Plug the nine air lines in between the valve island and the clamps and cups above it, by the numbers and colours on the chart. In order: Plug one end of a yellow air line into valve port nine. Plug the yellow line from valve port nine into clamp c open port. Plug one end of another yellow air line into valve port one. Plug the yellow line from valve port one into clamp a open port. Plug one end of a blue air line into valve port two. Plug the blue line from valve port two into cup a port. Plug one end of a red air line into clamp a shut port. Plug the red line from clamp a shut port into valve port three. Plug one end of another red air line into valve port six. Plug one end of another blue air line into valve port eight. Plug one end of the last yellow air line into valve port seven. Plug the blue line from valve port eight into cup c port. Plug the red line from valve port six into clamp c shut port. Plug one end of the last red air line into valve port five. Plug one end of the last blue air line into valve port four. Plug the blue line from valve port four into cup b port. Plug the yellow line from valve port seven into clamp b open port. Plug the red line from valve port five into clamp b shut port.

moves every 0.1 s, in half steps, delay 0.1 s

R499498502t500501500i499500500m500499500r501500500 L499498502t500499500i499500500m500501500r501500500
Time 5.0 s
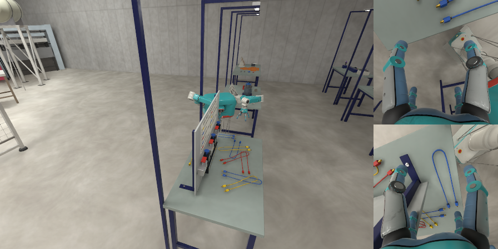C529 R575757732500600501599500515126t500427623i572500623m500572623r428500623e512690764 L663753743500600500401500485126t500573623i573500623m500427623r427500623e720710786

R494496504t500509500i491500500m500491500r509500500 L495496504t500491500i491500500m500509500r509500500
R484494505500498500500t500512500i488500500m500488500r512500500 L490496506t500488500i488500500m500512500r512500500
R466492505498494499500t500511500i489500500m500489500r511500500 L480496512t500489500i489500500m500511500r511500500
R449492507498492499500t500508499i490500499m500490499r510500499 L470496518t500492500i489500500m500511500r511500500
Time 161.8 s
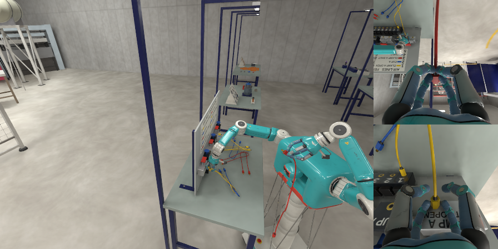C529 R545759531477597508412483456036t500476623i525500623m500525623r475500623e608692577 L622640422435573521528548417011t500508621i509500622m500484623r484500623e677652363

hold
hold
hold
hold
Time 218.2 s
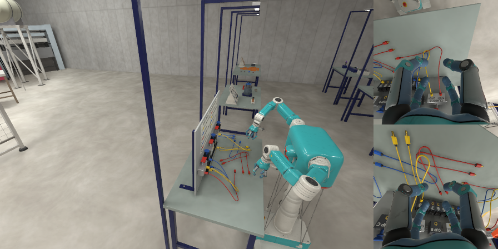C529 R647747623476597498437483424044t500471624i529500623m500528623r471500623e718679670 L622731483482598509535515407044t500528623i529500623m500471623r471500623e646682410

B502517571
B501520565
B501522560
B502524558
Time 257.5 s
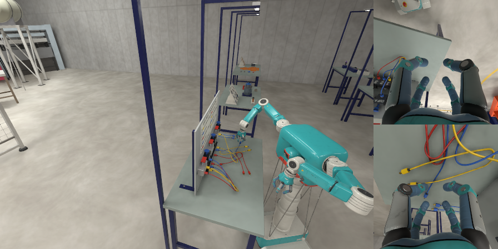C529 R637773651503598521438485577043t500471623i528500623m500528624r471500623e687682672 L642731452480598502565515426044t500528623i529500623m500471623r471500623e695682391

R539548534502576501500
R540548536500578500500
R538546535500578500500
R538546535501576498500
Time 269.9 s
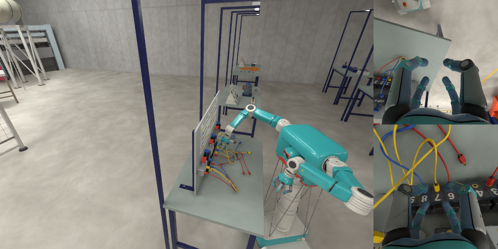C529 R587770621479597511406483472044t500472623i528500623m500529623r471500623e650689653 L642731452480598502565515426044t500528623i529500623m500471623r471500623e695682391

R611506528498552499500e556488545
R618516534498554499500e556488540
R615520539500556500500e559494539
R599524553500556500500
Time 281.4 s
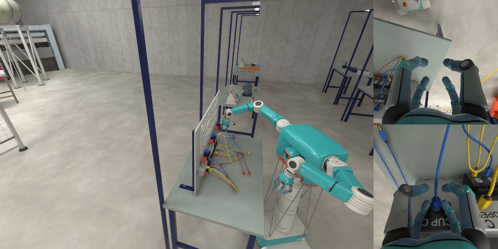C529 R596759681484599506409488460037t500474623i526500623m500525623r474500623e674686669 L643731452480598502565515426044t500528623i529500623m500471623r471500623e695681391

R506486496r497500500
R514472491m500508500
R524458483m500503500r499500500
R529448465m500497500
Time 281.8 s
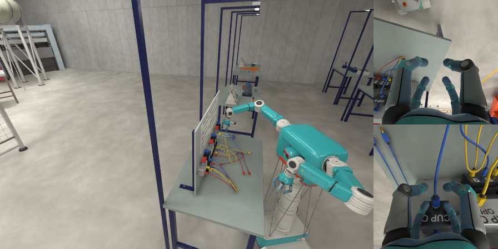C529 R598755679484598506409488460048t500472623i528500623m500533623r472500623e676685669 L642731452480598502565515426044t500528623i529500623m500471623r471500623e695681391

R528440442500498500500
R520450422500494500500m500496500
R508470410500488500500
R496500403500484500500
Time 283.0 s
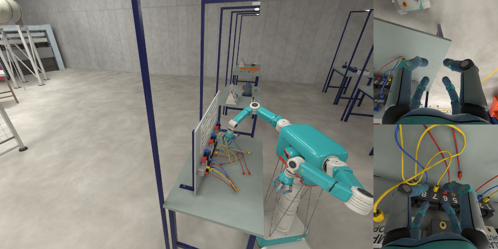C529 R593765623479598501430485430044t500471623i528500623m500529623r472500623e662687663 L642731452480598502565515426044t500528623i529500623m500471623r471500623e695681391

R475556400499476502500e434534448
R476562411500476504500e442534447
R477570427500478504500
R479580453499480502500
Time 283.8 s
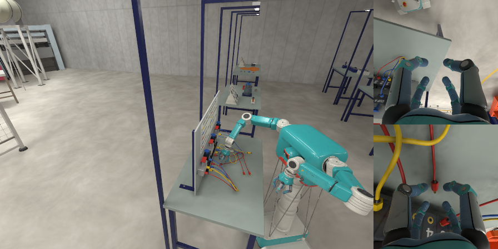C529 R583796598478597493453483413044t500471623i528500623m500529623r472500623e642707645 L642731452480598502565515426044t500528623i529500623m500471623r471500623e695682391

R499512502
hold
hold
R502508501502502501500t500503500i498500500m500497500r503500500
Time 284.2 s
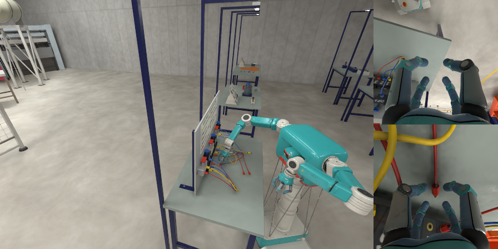C529 R583799599477597493455483412044t500471623i528500623m500529623r472500623e642710644 L642731452480598502565515426044t500528623i529500623m500471623r471500623e695682391

R502520501t500506498i491500497m500491497r509500497
R503528499500502500500t500502500i498500500m500497500r502500500
R500528500t500507498i489500497m500489497r511500497
R500526500500502500500t500498501i502500501m500502501r498500501
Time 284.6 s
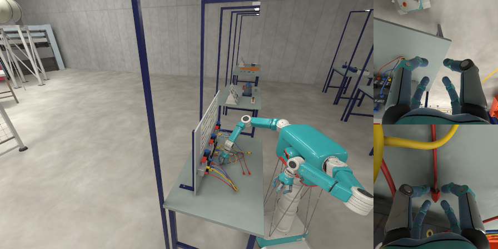C529 R583804599477597493454483413035t500475622i524500622m500524622r476500622e641713643 L642731452480598502565515426044t500528623i529500623m500471623r471500623e695682391

R502518501t500498501i503500501m500503501r497500501
R502508501
R502504501
Rt500496502
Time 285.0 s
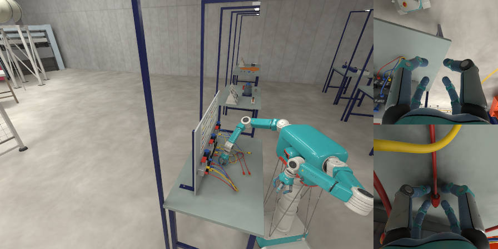C529 R583807599477597494453483413035t500477622i523500622m500526623r474500623e641715641 L643731452480598502565515426044t500528623i529500623m500471623r471500623e695682391

Rt500495502i504500501
Rt500500502i499500502m500497501r503500501
R502500501t500502501i498500501m500496500r504500500
R504498502t500503501i497500501m500495500r505500500
R502502501t500504500i495500500m500495500r506500500
R502506501t500504500m500495500r505500500
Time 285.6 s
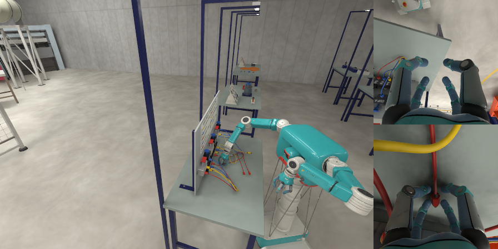C529 R583807599477597494453484413030t500479623i522500623m500523623r477500623e641715642 L642731452480598502565515426044t500528623i529500623m500471623r471500623e695682391

R502506501t500504500i496500500m500495500r505500500
Rt500503501i496500501m500495500r506500500
Rt500503501i496500501m500500499r501500500
Rt500503501i496500501
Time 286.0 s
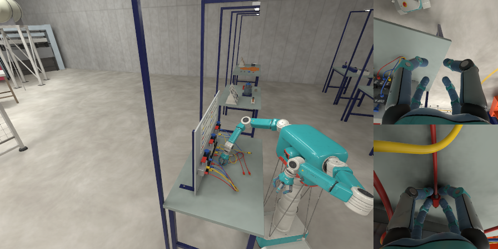C529 R583807599477597494453483413021t500484622i516500623m500519624r482500624e641715641 L643731452480598502565515426044t500528623i529500623m500471623r471500623e695682391

Rt500504500i495500500m500500499
Rt500504500i495500500r500500499
Rt500505498i492500496m500492497r510500496
Rt500517490i475500484m500475486r528500484
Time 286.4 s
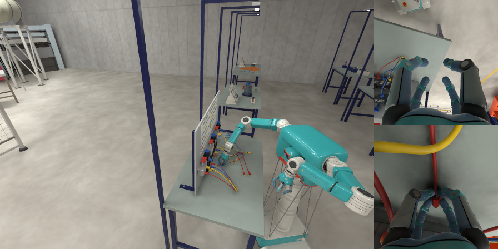C529 R583807599477597494453483413017t500488623i512500624m500519623r482500623e641715642 L643731452480598502565515426044t500528623i529500623m500471623r471500623e695682391

Rt500526479i464500467m500463471r539500469
Rt500528476i461500461m500460465r541500463
R502498501t500527477i462500463
R502494501m500461466r541500464
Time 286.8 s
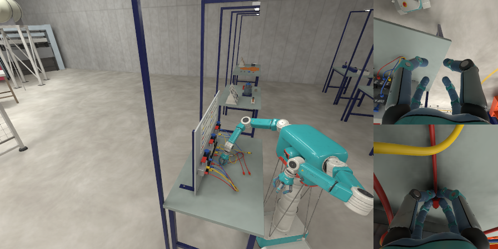C529 R583808599477597494453483413013t500491621i509500622m500517622r484500623e641715642 L642731452480598502565515426044t500528623i529500623m500471623r471500623e695682391

R500482500t500525481i465500468m500463470r539500468e501484503
R501468498t500520486i471500476m500469478r533500476e500476504
R501456498i471500477m500470479r532500477
R502454501
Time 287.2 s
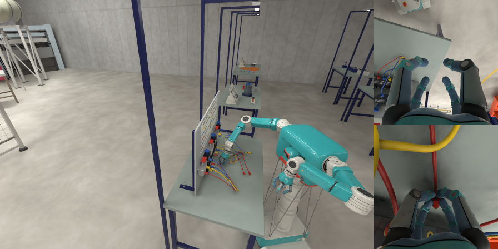C529 R583804599477597494453483413013t500491622i510500622m500517622r484500623e641713642 L642731452480598502565515426044t500528623i529500623m500471623r471500623e695681391

R502468501t500520486
hold
hold
hold
R506482501500504500500
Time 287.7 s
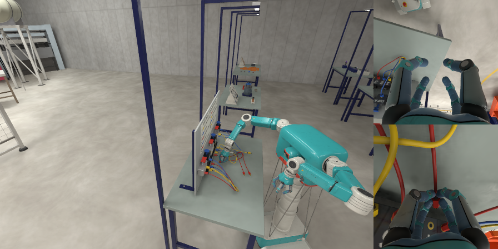C529 R583799599477597494453483413013t500491622i510500622m500517622r483500623e642709644 L642731452480598502565515426044t500528623i529500623m500471623r471500623e695681391

R512464502499510502500
R521436507499518502500
R530416511500526500500
R533404524500532500500t500521485i469500475m500468477r534500475
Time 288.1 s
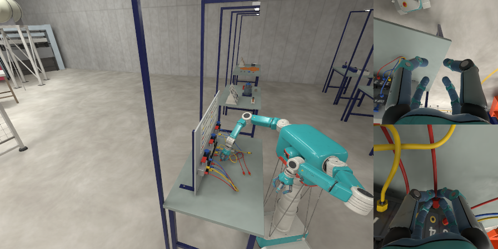C529 R585792599476597495447483417013t500491622i510500622m500517622r483500623e644705647 L642731452480598502565515426044t500528623i529500623m500471623r471500623e695681391

R534402535500536500500t500524482i466500470m500465472r537500470e535440536
R533408553500538500500t500526479i464500466m500462468r540500466e548438543
R530412567500536500500t500527478i463500464m500461466r541500464
R526422576498534499500
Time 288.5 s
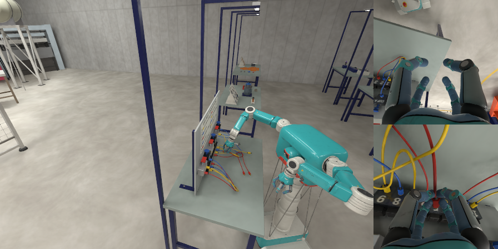C529 R592772607475597502427483433013t500491622i509500622m500517622r484500623e652692655 L642731452480598502565515426044t500528623i529500623m500471623r471500623e695682391

R520430580500532500500
R507452587500526500500
R494472589500516500500
R481494580500508500500
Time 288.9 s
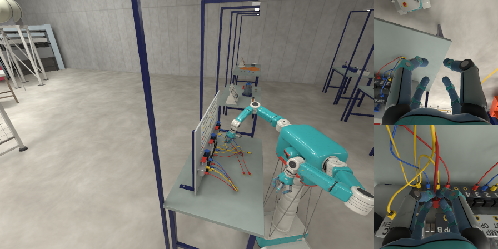C529 R596758624476597507414482452013t500491621i509500622m500517622r484500623e664685663 L642731452480598502565515426044t500528623i529500623m500471623r471500623e695682391

R472506562
R475508539
R482506518502500501500
hold
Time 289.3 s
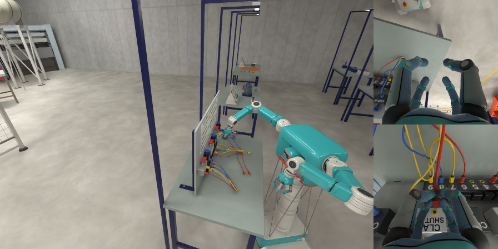C529 R591759638476597508412482455013t500491621i509500622m500517622r484500623e666686665 L642731452480598502565515426044t500528623i529500623m500471623r471500623e695682391

hold
hold
R495498502
R488498505499500502500
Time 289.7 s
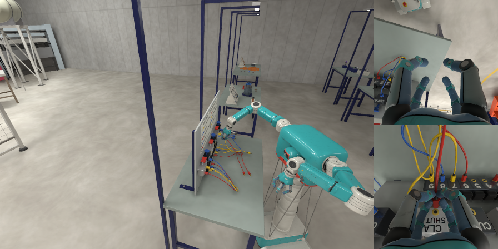C529 R590759639476597509412482455013t500491621i509500622m500517622r484500623e666686664 L642731452480598502565515426044t500528623i529500623m500471623r471500623e695682391

R483498507
R479498510499502502500
R478498507
R481496506
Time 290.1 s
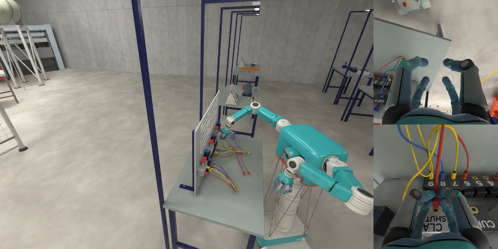C529 R586760640475596508412481456013t500491621i509500622m500517622r484500623e664687663 L642731452480598502565515426044t500528623i529500623m500471623r471500623e695682391

R486496506
R488498505
hold
hold
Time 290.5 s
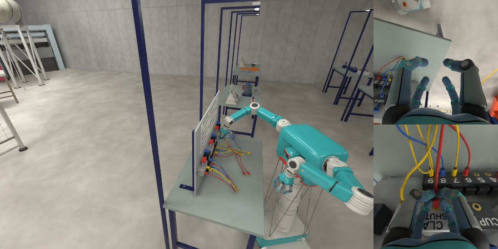C529 R584759641475596508412481456013t500491622i510500622m500517622r484500623e662688662 L643731452480598502565515426044t500528623i529500623m500471623r471500623e695682391

hold
R489498503501500503500
R481498506503500504500e488498492
R473496509
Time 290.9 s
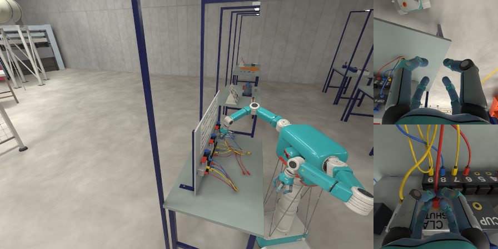C529 R583760641474596509412481456013t500491622i510500622m500517622r484500623e661688662 L643730452480598502565515426044t500528623i529500623m500471623r471500623e695681391

R468496510
R469496511
R476498508
hold
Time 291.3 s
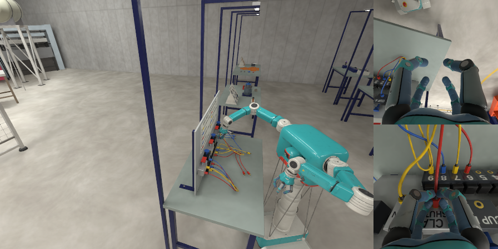C529 R581759642475596509412481456013t500491622i510500622m500517622r484500623e659688661 L643730452479598502565515426044t500528623i529500623m500471623r471500623e695681391

hold
R493498501
R505498498
R508498497
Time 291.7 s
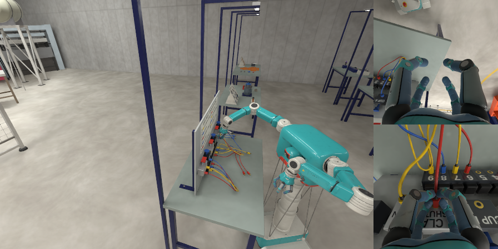C529 R581759642474596509412481456013t500491622i510500622m500517622r484500623e660688661 L643730452480598502565515426044t500528623i529500623m500471623r471500623e695681391

hold
R506498496
hold
Rr540500464
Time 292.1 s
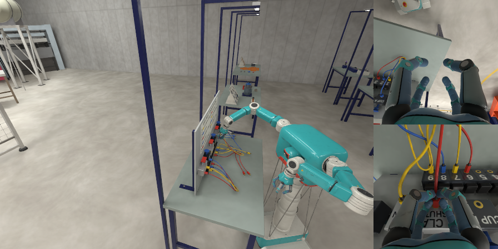C529 R582759642473596509413480456013t500491621i509500622m500517622r484500623e661688662 L642731452480598502565515426044t500528623i529500623m500471623r471500623e695681391

R504498497t500518486i472500477m500469477r532500476
R503498499t500500497i494500494m500489493r512500493
Rt500486501i513500501m500505500r494500500
Rt500484502i516500502m500508501r491500500
Rt500484503i516500502m500509502r491500501
Rt500493501i509500501r492500501
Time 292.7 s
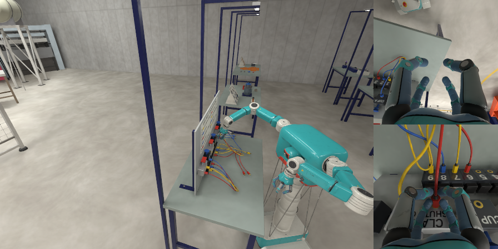C529 R582759641473596509413480456030t500478622i520500623m500522622r478500623e661688662 L642731452480598502565515426044t500528623i529500623m500471623r471500623e695681391

Rt500499500i502500500m500502500r497500500
Rt500498500i503500500m500503500r496500500
R505492498r498500500
R511482497
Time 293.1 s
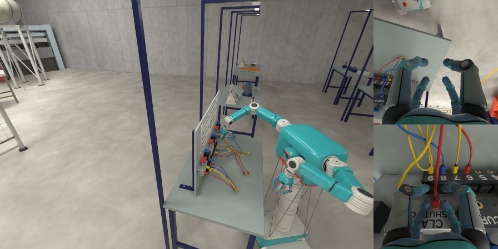C529 R582759641473596509413480456039t500474623i526500623m500526623r473500623e661688662 L642731452480598502565515426044t500528623i529500623m500471623r471500623e695681391

R521466490
R529452483500498500500
R535450471499492502500
R538462457500482500500
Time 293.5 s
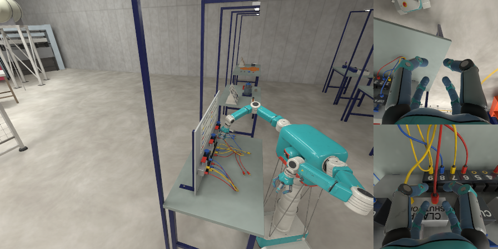C529 R585753639473596509413480455043t500472623i528500623m500528623r472500623e664685663 L642731452480598502565515426044t500528623i529500623m500471623r471500623e695681391

R540492440501466498500
R541524424499450497500
R544550419499438497500
R546560416500434500500e488512496
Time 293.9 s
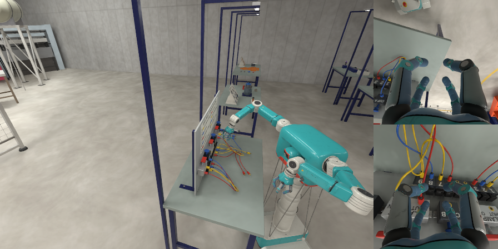C529 R594752627472596503426480436043t500472623i528500623m500528623r472500623e667684665 L642731452480598502565515426044t500528623i529500623m500471623r471500623e695681391

R546564416501434498500e480514492
R546562416501432498500
R546564416501432498500
R546564416501434498500
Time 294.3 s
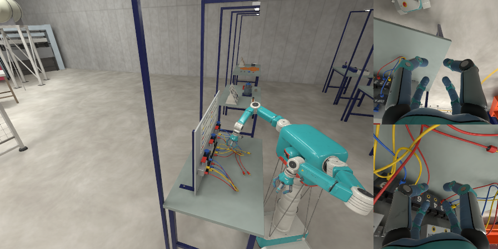C529 R603765608476596489466481408043t500472623i528500623m500528623r472500623e663687663 L642731452480598502565515426044t500528623i529500623m500471623r471500623e695681391

R546564416501434498500
R546564416500434500500
R548566419500434500500e451544459
R549568422502434501500e450546452
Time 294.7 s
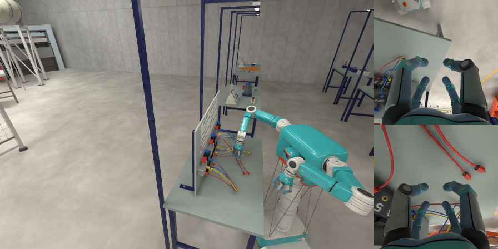C529 R613780590484597480513482403043t500472623i528500623m500528623r472500623e654696657 L642731452480598502565515426044t500528623i529500623m500471623r471500623e695681391

R548566428502440501500e455546452
R548564437503446499500
R537548454502460501500
R524532472500474500500
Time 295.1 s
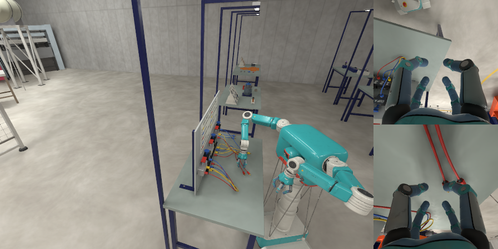C529 R624794574495597476555482418043t500472623i528500623m500528623r472500623e644706647 L642731452480598502565515426044t500528623i529500623m500471623r471500623e695682391

R512514486500486500500
hold
hold
R502496501
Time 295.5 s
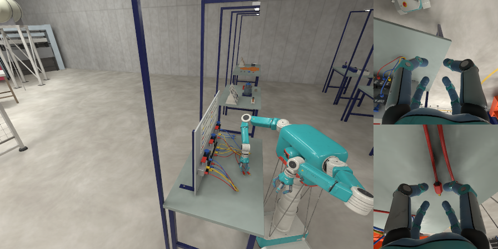C529 R627799570498597476565483426043t500472623i528500623m500528623r472500623e642709644 L642731452480598502565515426044t500528623i529500623m500471623r471500623e695681391

R502498501500500500500t500502500i498500500m500498500r502500500
R504506506500490500500t500505499i493500498m500492498r507500498
R506518510500478500500t500502500i498500500m500498500r502500500
R506528510500476500500t500506498i492500497m500491497r508500497
R504530505500482500500t500499501i501500501m500502501r498500501
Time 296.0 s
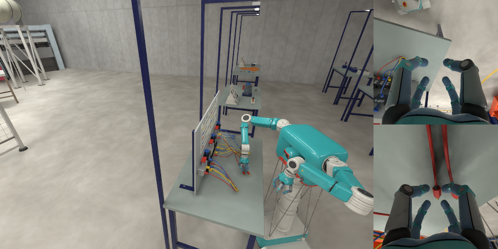C529 R628803572501597475573482434035t500475623i524500622m500524623r476500622e642711643 L642731452480598502565515426044t500528623i529500623m500471623r471500623e695681391

R503526504i502500501r498500501
R502520501t500497501
R502510501t500499500m500502500
hold
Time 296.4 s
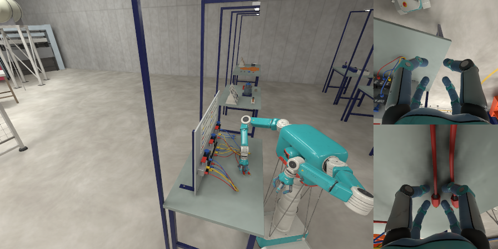C529 R628807572502597476576483437036t500476623i525500623m500525623r475500623e641713643 L643731452480598502565515426044t500528623i529500623m500471623r471500623e695681391

Rt500498501
R503506499i502500501
Rt500501501i499500501m500497500r503500500
R502502501500498500500t500503501i497500501m500496500r505500500
R502498501t500504501m500496500
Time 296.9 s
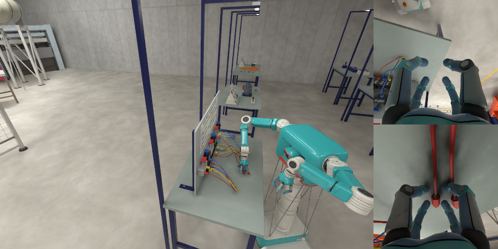C529 R628807572502597476576483437033t500477623i523500623m500524623r476500623e641713642 L643731452480598502565515426044t500528623i529500623m500471623r471500623e695681391

R502500501t500505500i496500500m500495500r505500500
R502506501498500499500t500505500i495500500m500495500r505500500
Rt500505500i495500500m500495500r505500500
Rt500504500m500495500r505500500
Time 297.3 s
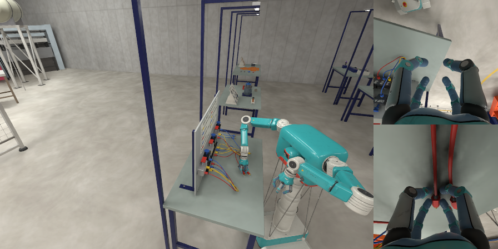C529 R627807572502597476577483438023t500483623i519500622m500519623r481500623e641713643 L643731452480598502565515426044t500528623i529500623m500471623r471500623e695681391

Rt500504501i496500501m500501500r501500500
R504504500t500504501i496500501m500501500
Rt500504500i496500500r500500499
Rt500505500i495500500
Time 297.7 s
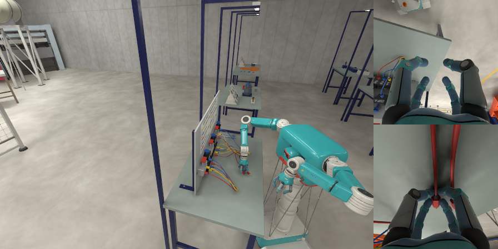C529 R627807572502597476577483438018t500488623i514500623m500520624r481500624e641713643 L643731452480598502565515426044t500528623i529500623m500471623r471500623e695681391

Rt500505500i495500500
Rt500501500i495500500
Ri494500500
Rt500501499i497500499m500498499
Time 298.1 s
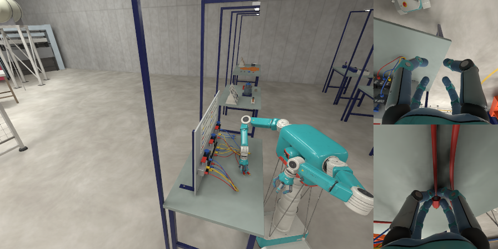C529 R627807572502597476577483438017t500490624i511500624m500520624r481500623e642713643 L643731452480598502565515426044t500528623i529500623m500471623r471500623e695681391

R503502499t500508496i490500494m500490495r509500496
R503498499
R503486499m500491497
R503470499t500508496i490500494m500491496r509500496
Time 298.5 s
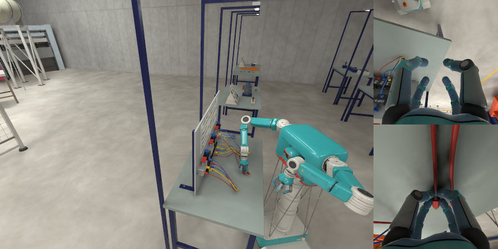C529 R628806572502597476576483438014t500491623i510500623m500518622r482500623e642713643 L642731452480598502565515426044t500528623i529500623m500471623r471500623e695682391

R502458501t500509496i488500494m500489496r510500496
R502454501t500510495i487500493m500488495r512500495
R502468501t500511494i486500492m500487494r513500494
R500484500t500512494i485500491m500486493r514500493
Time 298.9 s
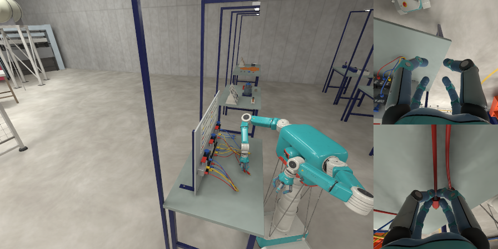C529 R628799572502597476576483438014t500491623i510500623m500518623r483500623e642708645 L642731452480598502565515426044t500528623i529500623m500471623r471500623e695681391

Rt500513493i483500490m500484492r515500492
Ri482500489m500483491r517500491
Rt500514492i481500488m500482491r518500491
Rt500515491i480500487m500481490r519500490
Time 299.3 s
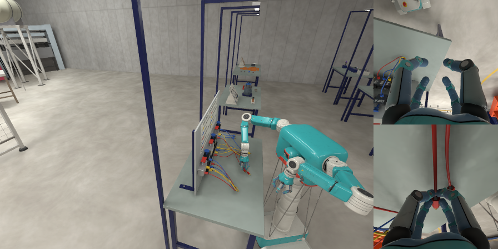C529 R628798572502597476576483438014t500491623i510500623m500518623r483500623e642708645 L642731452480598502565515426044t500528623i529500623m500471623r471500623e695681391

Rt500516491i479500486m500480489r520500489
Rt500517490i478500485m500479488r521500488
Rt500517489i477500484m500477487r522500487
R500498500500502500500t500518488i476500483m500476486r523500486
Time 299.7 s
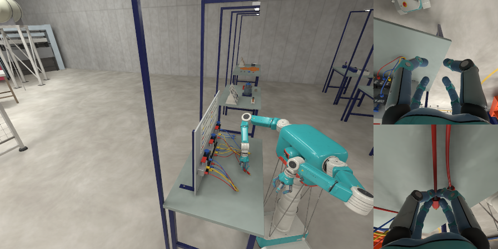C529 R628798572502597476576483438013t500491623i509500623m500518623r483500623e642708645 L642731452480598502565515426044t500528623i529500623m500471623r471500623e695681391

R495496504500512500500t500519488i475500482m500475485r524500485
R488492510500528500500t500520487i474500481m500474484r525500484
R477488519500548500500i473500480m500473483r526500483
R467486526500566500500t500521486i472500479m500472482r527500482e513494518
